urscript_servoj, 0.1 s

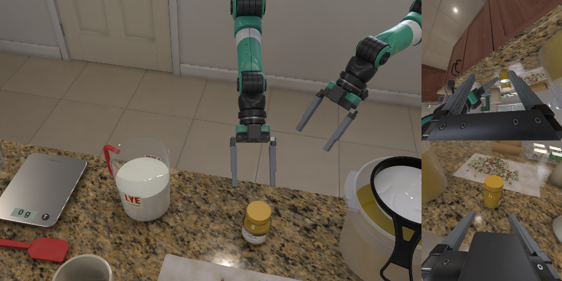R joints -13 -13 85 0 -19 -1, 362 -117 984, 78 18 -60, 23 -97 0, 80. L joints -39 -26 117 0 -51 0, 226 14 1037, 50 -41 -76, 63 77 0, 80. Torso joints 622. Base. Camera 1023 -95 1765, -70 -14 -70, -20 98 1
servoj([-0.2245, -0.2288, 1.4872, 0.0078, -0.3349, -0.0110]) # right
rq_move(0) # right
servoj([-0.6871, -0.4479, 2.0428, 0.0001, -0.8936, -0.0007]) # left
rq_move(0) # left
set_torso([0.622])
set_base([0.000, 0.000, 0.0000])

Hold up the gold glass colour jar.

servoj([-0.2261, -0.2328, 1.4899, 0.0050, -0.3364, -0.0071]) # right
servoj([-0.6924, -0.4508, 2.0445, -0.0019, -0.8945, 0.0052]) # left
set_base([0.028, 0.007, 0.0000])
